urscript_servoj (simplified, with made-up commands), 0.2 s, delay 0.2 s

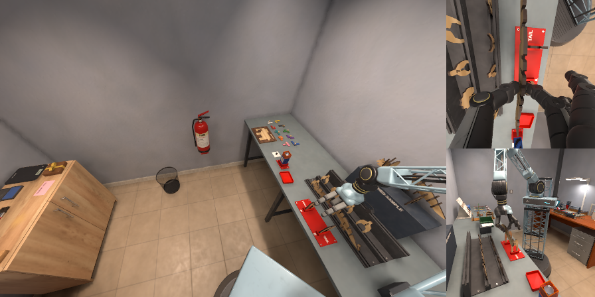R joints 37 45 37 112 -35 40 -115, 642 -70 176, -8 7 -99, -71 69 11, 0, tips 0 -12 175, 30 96 176, 0 10 178, -30 94 176. Torso joints 680. Base. Camera 8 248 979, 59 39 -71, 55 -83 0
servoj([0.6504, 0.7821, 0.6448, 1.9539, -0.6025, 0.7033, -2.0129])
rq_move(255)
set_thumb([0.000, -0.012, 0.175])
set_index([0.030, 0.096, 0.176])
set_middle([0.000, 0.010, 0.178])
set_ring([-0.030, 0.094, 0.176])
set_torso([0.680])
set_base([0.000, 0.000, 0.0000])

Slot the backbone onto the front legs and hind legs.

servoj([0.5932, 0.7775, 0.6200, 2.0306, -0.6229, 0.6265, -1.9325])
set_thumb([0.000, 0.012, 0.162])
set_index([0.030, 0.094, 0.176])
set_middle([0.000, -0.029, 0.154])
set_base([0.000, 0.000, -0.0004])
